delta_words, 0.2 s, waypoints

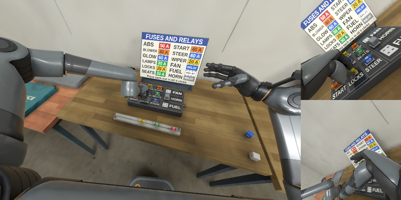R 227 242 327, -98 10 15, 16 5 99, 96, tips 17 -13 122, 29 106 123, 6 107 125, -18 107 121. L -34 517 465, 5 99 11, -34 12 -93, 2, tips 16 -37 123, 24 -56 124, 6 -55 124, -14 -42 57. Base. Camera 583, 0 76 65, 100 0 0

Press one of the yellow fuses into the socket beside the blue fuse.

R down 1 away 4 tipaway 0 L left 1 down 17 tipnear 1 close 2t506463480i498520490m500520488r500501501 B500500500
